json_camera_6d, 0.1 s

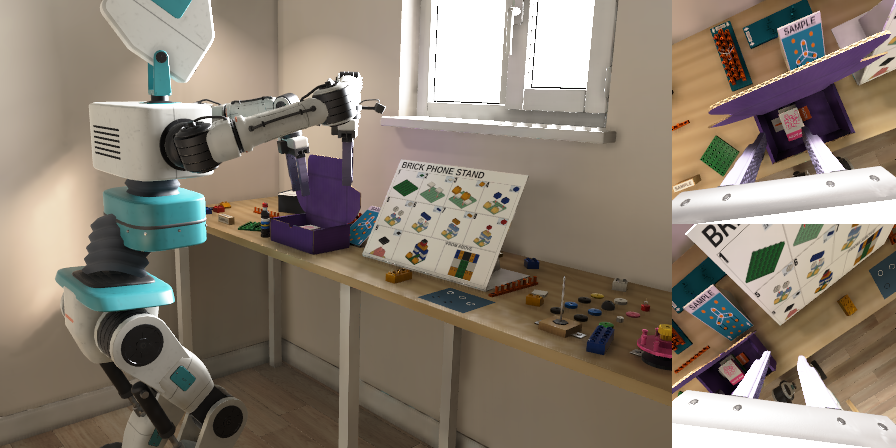R 32 -121 1766, -1 98 21, -8 21 -97, 50. L -108 -105 1956, 14 94 33, 43 24 -87, 65. Base. Camera 480, 1 -98 -21
{"right": {"position": [0.032, -0.121, 1.766], "rotation": [0.996, 0.028, -0.080, -0.084, 0.209, -0.974], "gripper": 0.050}, "left": {"position": [-0.108, -0.105, 1.956], "rotation": [0.891, -0.261, 0.371, 0.432, 0.239, -0.870], "gripper": 0.065}, "base": [0.000, 0.000, 0.000]}

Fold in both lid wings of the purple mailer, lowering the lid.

{"right": {"position": [0.039, -0.132, 1.785], "rotation": [0.949, 0.077, -0.305, -0.315, 0.197, -0.929], "gripper": 0.050}, "left": {"position": [-0.120, -0.124, 1.965], "rotation": [0.970, -0.143, 0.196, 0.230, 0.279, -0.932], "gripper": 0.065}, "base": [0.000, 0.000, 0.000]}
